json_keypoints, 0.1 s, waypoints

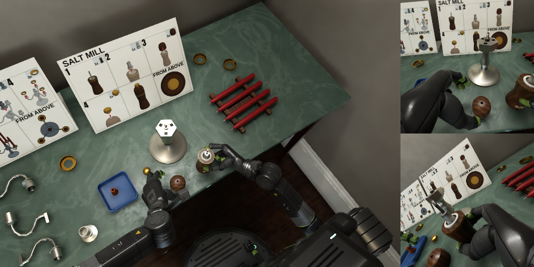R 436 -53 61, 32 88 -34, 94 -34 0, 38, tips 15 20 124, 24 72 125, 7 74 125, -10 43 56, -22 42 51. L 412 101 95, 13 -51 -85, -97 -25 0, 71, tips 14 -4 125, 24 -89 126, 7 -90 125, -10 -41 66, -21 -39 59. Base. Camera 170 187 1055, 33 -25 -91, -50 -86 6
{"right": {"points": [397.4, -159.1, 102.3, 408.9, -43.2, 61.4, 463.1, -63.0, 61.5], "thumb": [15.3, 20.1, 124.2], "index": [24.4, 71.8, 125.1], "middle": [6.8, 73.7, 125.1], "ring": [-10.3, 43.1, 56.1], "little": [-22.2, 42.1, 51.0]}, "left": {"points": [395.7, 162.7, 197.1, 367.8, 90.2, 95.0, 455.6, 112.4, 95.4], "thumb": [14.4, -3.9, 124.7], "index": [24.1, -89.4, 125.8], "middle": [6.6, -89.6, 125.3], "ring": [-9.8, -40.6, 66.0], "little": [-21.1, -39.3, 59.4]}, "base": [0.0, 0.0, 0.000]}

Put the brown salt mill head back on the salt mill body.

{"right": {"points": [397.3, -159.4, 103.4, 415.2, -46.0, 62.0, 456.6, -61.2, 61.8], "thumb": [19.1, 55.1, 112.2], "index": [22.4, 53.6, 120.3], "middle": [5.9, 58.6, 120.1], "ring": [-9.7, 41.8, 56.4], "little": [-21.8, 42.1, 51.1]}, "left": {"points": [395.3, 167.7, 168.5, 368.0, 89.7, 70.2, 456.3, 112.6, 69.9], "thumb": [14.5, -4.0, 124.7], "index": [24.1, -89.5, 125.8], "middle": [6.6, -89.8, 125.3], "ring": [-9.9, -40.6, 66.2], "little": [-21.5, -39.4, 57.8]}, "base": [0.0, -0.2, 0.000]}
